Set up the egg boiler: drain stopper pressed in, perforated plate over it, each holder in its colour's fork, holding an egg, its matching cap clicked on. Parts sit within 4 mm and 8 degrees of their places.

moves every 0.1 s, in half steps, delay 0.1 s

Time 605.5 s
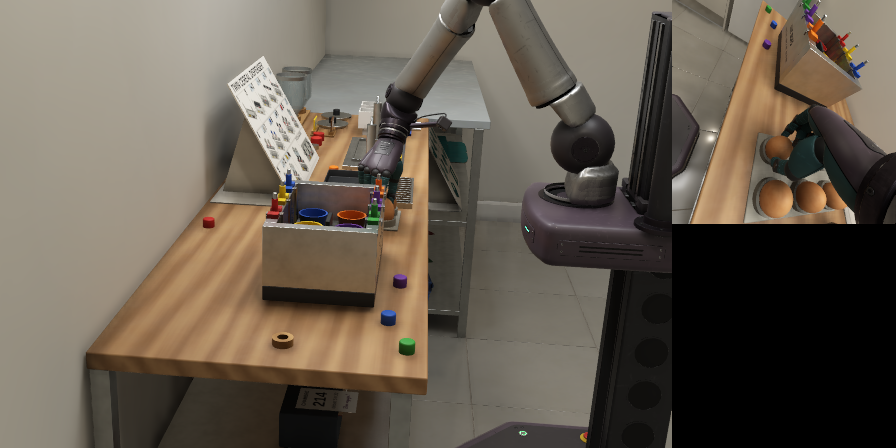C519 R529638678500600500457500410019t515523624i515571625m506543572r490541564l479539557e570522654

R497418488m500500497r500500497e550468470
R492392469t500507499m500500497r500500497l500500498
R485376442
R476374413m500500497r500501498l500501498
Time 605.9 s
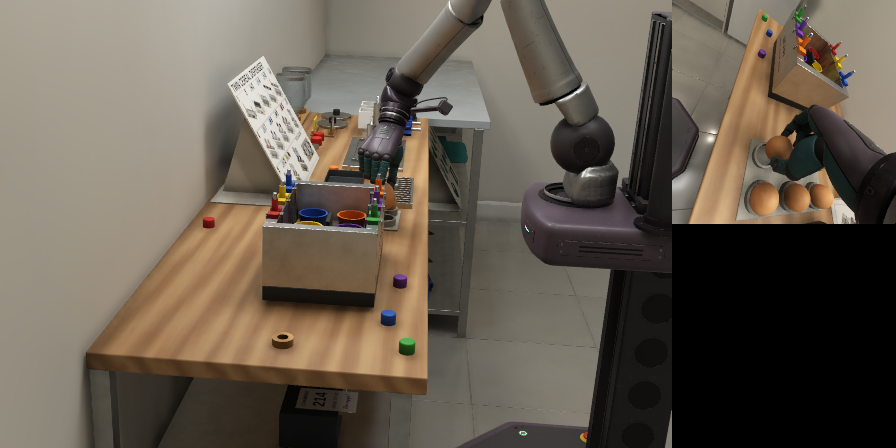C519 R528628676500600500457500410019t515523624i515571625m506543568r490540560l479539554e576518650

R469382390
R465396373
R462410361m500501499r499501499l500501499
R459426352
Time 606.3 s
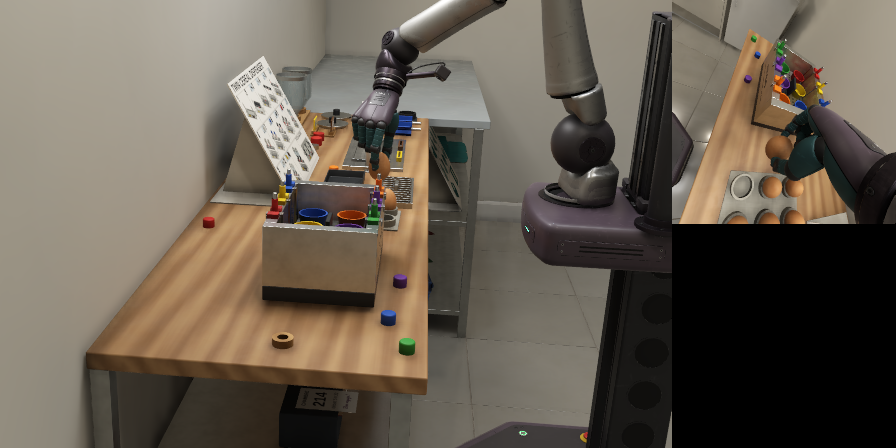C519 R523607657500600501457501410019t515523624i515571625m506543565r490541559l479540553e597510643

R458440346
R456458342
R455476340
R458502348e480506467
